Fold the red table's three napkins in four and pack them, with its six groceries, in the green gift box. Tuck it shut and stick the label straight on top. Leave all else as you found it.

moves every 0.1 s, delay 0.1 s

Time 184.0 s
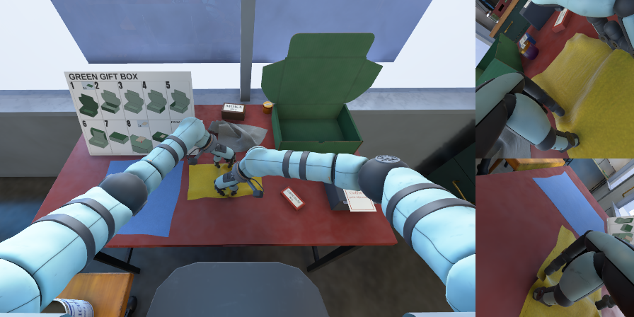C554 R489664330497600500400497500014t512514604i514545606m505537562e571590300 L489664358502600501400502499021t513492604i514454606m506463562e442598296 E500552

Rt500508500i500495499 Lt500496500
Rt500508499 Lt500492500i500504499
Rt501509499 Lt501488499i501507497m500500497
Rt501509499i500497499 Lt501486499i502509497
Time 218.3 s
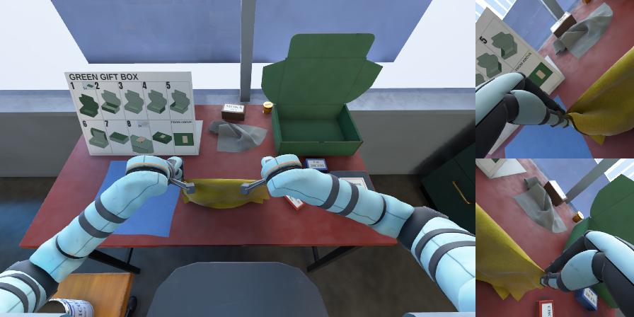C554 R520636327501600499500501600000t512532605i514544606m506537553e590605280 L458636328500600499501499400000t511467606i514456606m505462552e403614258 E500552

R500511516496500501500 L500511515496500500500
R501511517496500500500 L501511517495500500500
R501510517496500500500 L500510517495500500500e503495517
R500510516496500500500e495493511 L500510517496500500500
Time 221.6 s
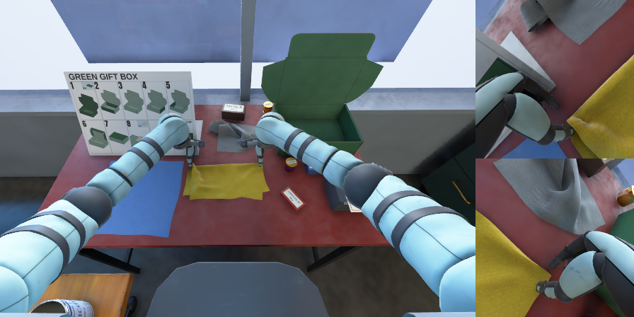C555 R520662361500593463500537593013t513522604i513557606m506537562e565594298 L457662361500593463501463407015t513480605i513441605m505464562e424602289 E500552

hold
R501493498500498500500 L499492498501502500500
R501487498501496500500 L497486498501504500500
R502482497503494500500 L496482497502506500500
R503479495504493500500 L495480495504508500500
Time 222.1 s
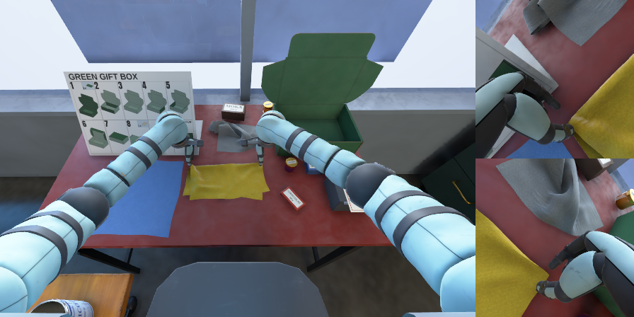C555 R520659361501593463497537593013t513522604i513557606m506537562e566594298 L456659361499593464498464407016t513480605i513441605m505463562e422602289 E500552

R505480491505492501500 L493480493506509499500
R507482488507491502500 L491482491507509498500
R510484484508491502500 L490486488508508498500
R513486480508492502500 L491489487508508499500
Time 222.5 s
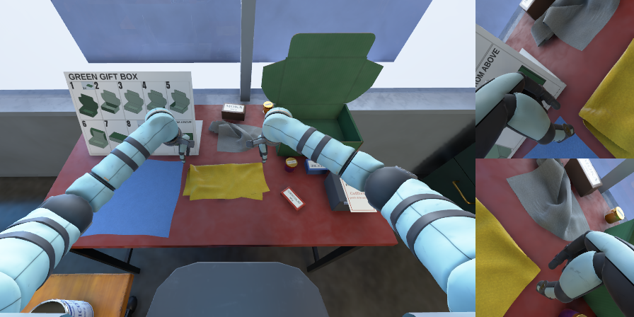C555 R522651358504596472485528595013t513522604i513557606m506537562e577594295 L453651359496596472485472405016t513480605i513441605m505463562e414602284 E500552

R513490481507493501500 L492492488507507499500
R510494485504495501500e521499491 L494495491505505499500
R506497492 L497497495
R502498498500499500500
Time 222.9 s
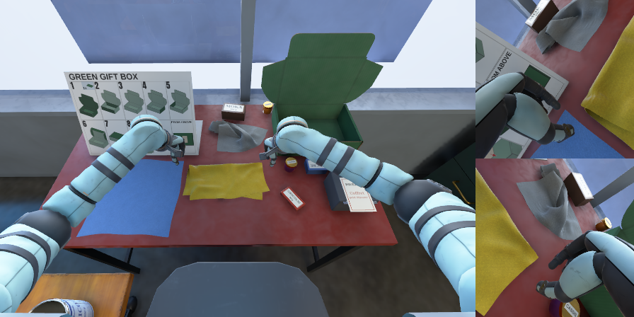C554 R527647351505598483475518595013t513522604i513557606m506537562e589595290 L449648355495598483475483405016t513480605i513441605m505463562e406604278 E500552

hold
hold
R499499497501501500500t500498500i500501500 L501498495501503499500t500499500i500501500
R499499495502501501500 L503498491502507499500
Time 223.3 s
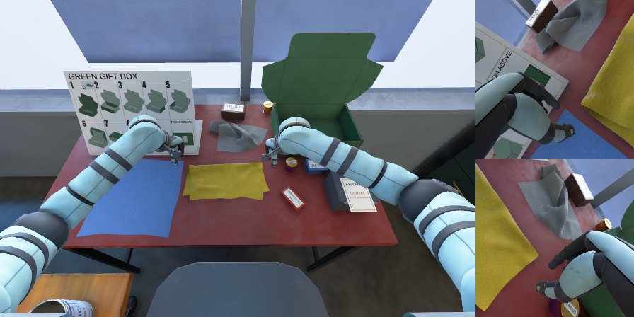C555 R528647351505598483474518595013t513522604i513557606m506537562e590595289 L449648354495598483475483405016t513480605i513441605m505463562e405604277 E500552

R499500493503500501500 L505499487502511498500
R499501493504501501500 L506499485503514498500
R499502493504501501500 L507499485503515498500
R499502493503501501500 L507501484503515498500
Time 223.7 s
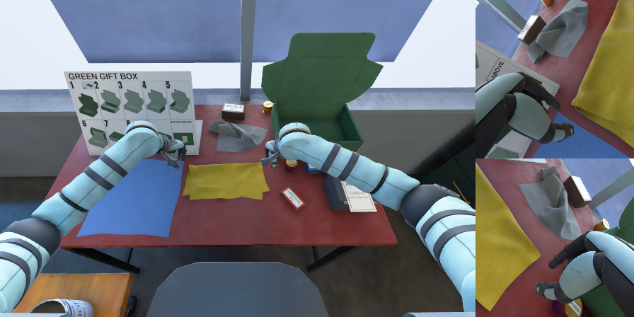C555 R527647349503599487475513596015t513520604i513558606m506537562e591597287 L451648350495599488460487409014t513479605i513441605m505463562e402604273 E500552

R498503493503501501500 L506501485503515497500
R498502493504501501500 L507501485503515497500
R499503493504501501500 L507502486503515498500
R499503493504501501500 L506502486503515498500
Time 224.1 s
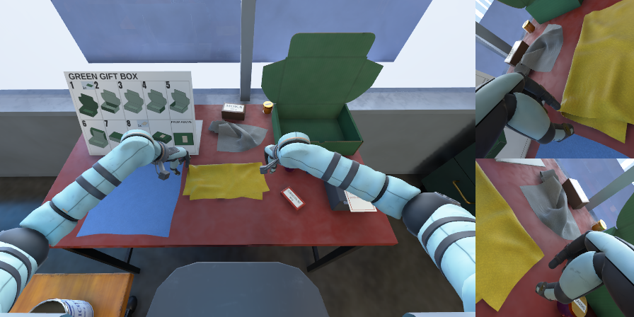C555 R526649346502600492476508597015t513520604i513558606m506537562e592599284 L454649344497600493440493421014t513479605i513442605m505463562e398605269 E500552

R499503493504500501500 L507502487503515497500
R499504493504500501500 L507502487503515497500
R499504494503501501500 L507502487503515498500
R499504494502501501500 L507503487502516499500
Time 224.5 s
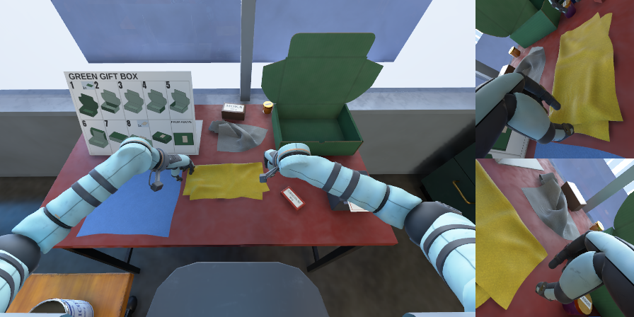C555 R526651344500600498477502597015t513520604i513558606m506537562e593602281 L456651339499600498425498434014t513479605i513442605m505463562e396605266 E500552

R498505494 L508504487501516499500
R498506493501501500500 L509505487500516499500
R499506493 L509506487500516499500
R499506494 L509507488500515499500
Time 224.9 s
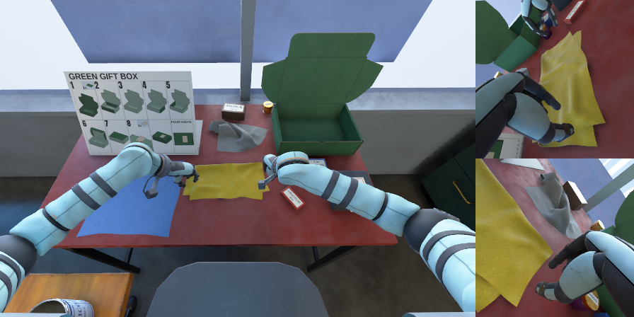C555 R525654342500600500478499598015t513520604i513558606m506537562e593604278 L460653333501600501410501457014t513479605i513442605m505463562e395604266 E500552

R498506494501500500500 L509507489500515500500
R498506494 L508507489500516500500
R499507496 L506507492500516500500
R500507497 L504508494500514499500
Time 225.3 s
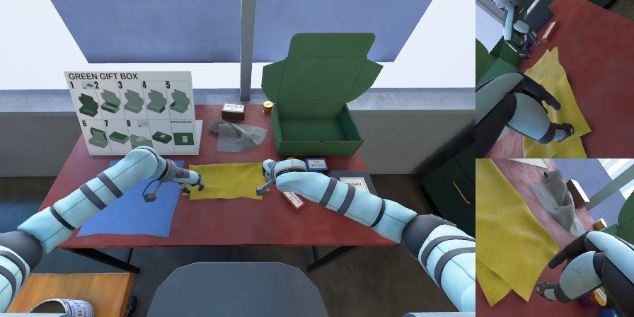C555 R524657339500600501479499598015t513520604i513558606m506537562e592606276 L464657328501600500402501480014t513479605i513442605m505463562e397604268 E500552

R500507498500501500500 L502508496500510499500
R500508499 L501508498500505500500
R500508499 L500508499500502501500
R500508498 L500508499
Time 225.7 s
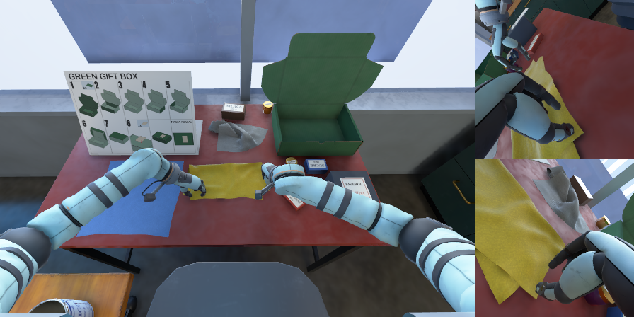C555 R524661339500600501479499598015t513520604i513558606m506537562e591608275 L465661327502600500400502496014t513479605i513442605m505463562e400605270 E500552

R501506499 L501507499
R501504500 L501504499
L500502500
R500501499
